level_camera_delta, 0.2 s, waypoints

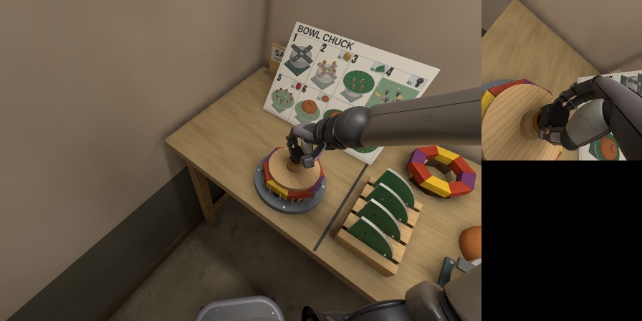R 143 457 349, 0 100 -1, -42 1 91, 34, tips 13 15 104, 17 61 105, 0 61 106, -8 34 48. Base. Head -6 54. Camera 1450, 0 81 58, 100 0 0

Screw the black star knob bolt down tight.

R502500500501577500486t501543480i500476491m504475489r500500500 B500500500 E500500
